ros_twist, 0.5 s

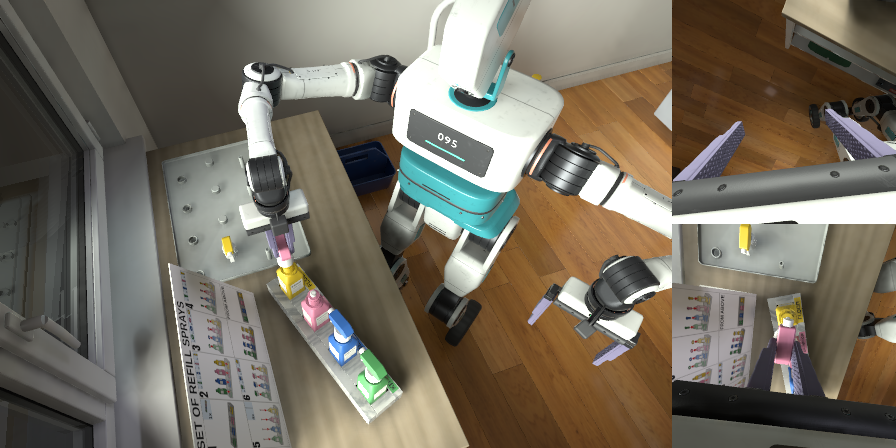R 515 -172 294, 0 0 -100, -84 54 0, 23. L 300 409 254, 0 0 -100, 0 -100 0, 128. Base. Camera 839 264 1168, -43 -36 -83, -63 78 -2

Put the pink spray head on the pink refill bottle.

right_twist: {linear: {x: 0.007, y: 0.123, z: -0.054}, angular: {x: 0.00, y: 0.00, z: 0.60}}
right_gripper: {position: 0.000}
left_twist: {linear: {x: 0.000, y: 0.000, z: 0.000}, angular: {x: 0.00, y: 0.00, z: 0.00}}
left_gripper: {position: 0.128}
cmd_vel: {linear: {x: 0.000, y: 0.000}, angular: {z: 0.000}}
